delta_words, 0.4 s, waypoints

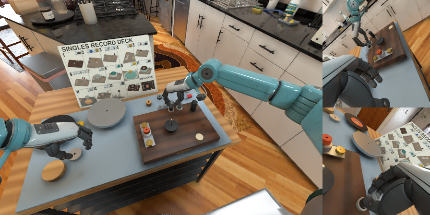R 48 463 433, -7 100 0, -92 -6 38, 11, tips 15 34 123, 24 60 125, 7 61 125. L -241 388 179, -1 100 1, -73 0 -68, 34, tips 15 -22 124, 24 -71 125, 6 -71 125. Base. Head -18 49. Camera 561, 0 75 66, 100 0 0

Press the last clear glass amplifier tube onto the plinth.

R down 6 tipaway 0 close 11t504532485i496483493m499484492 L down 1 tipaway 0 open 1t500500500i500500500m500500500 B500501500
